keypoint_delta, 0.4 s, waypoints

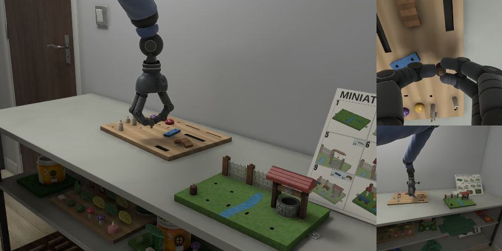R -113 404 1297, 1 100 0, -85 1 -52, 5, tips 0 -15 158, 15 11 160, -15 12 160. Base. Camera 475, 1 30 95, 100 -2 0

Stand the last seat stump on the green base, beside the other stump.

R563498347495500495503500500t500505497i500495497m500495497 B500500500
